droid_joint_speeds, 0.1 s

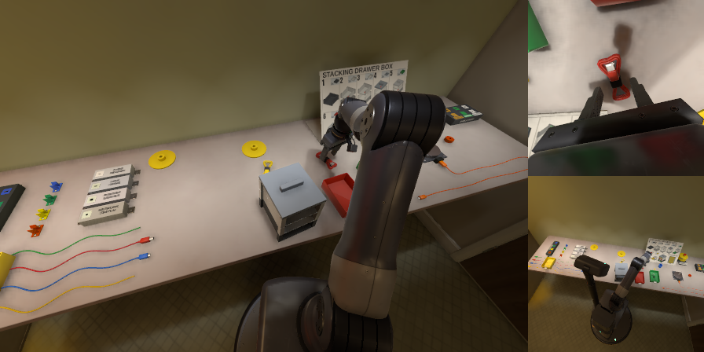R joints 7 47 65 6 62 -45, 628 -45 39, 11 8 -99, -59 81 0, 51. Torso joints 392. Base. Camera 18 160 613, 63 6 -77, 9 -100 0

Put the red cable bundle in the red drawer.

[0.00, 0.09, 0.05, 0.01, -0.13, -0.01, 0.56, 0.000, 0.000, 0.000, 0.00]
